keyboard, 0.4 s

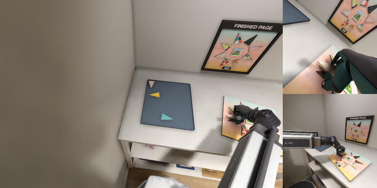R 557 740 408, 1 100 3, 21 -3 98, 11, tips 18 26 104, 17 70 105, 7 32 70, -8 29 65, -17 31 57. Base. Camera 770, 0 78 62, 100 0 0

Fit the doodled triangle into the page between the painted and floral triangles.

> d12 f7 s8 q5 x11
